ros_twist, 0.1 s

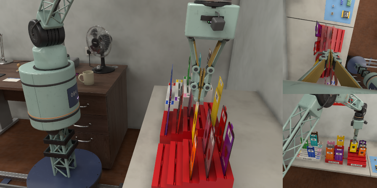R 788 -505 267, -4 0 -100, -100 -1 4, 0. Base. Camera 730 -1137 535, -16 90 -40, 99 17 0

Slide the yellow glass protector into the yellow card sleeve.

twist: {linear: {x: 0.033, y: 0.052, z: 0.217}, angular: {x: 0.00, y: 0.00, z: 0.00}}
gripper: {position: 0.000}
cmd_vel: {linear: {x: 0.000, y: 0.000}, angular: {z: 0.00}}
